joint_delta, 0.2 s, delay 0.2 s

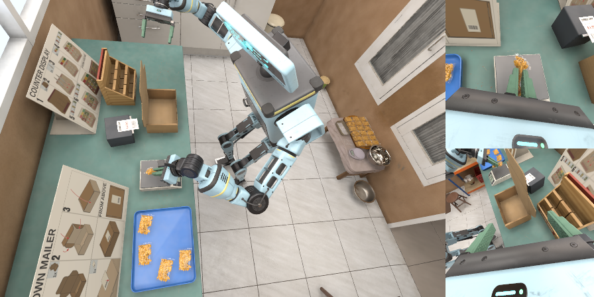R joints 69 81 -8 101 -58 84 -37, 467 -407 296, 39 66 -64, 86 -50 0, 110. L joints 78 32 -41 101 -132 72 12, 644 150 88, 59 -38 -71, -54 -84 0, 7. Torso joints 379. Base. Camera 674 515 987, -34 -37 -87, -90 40 18

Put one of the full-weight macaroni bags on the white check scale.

R499501501500501499499500 L477491487486490466481501 B500500500
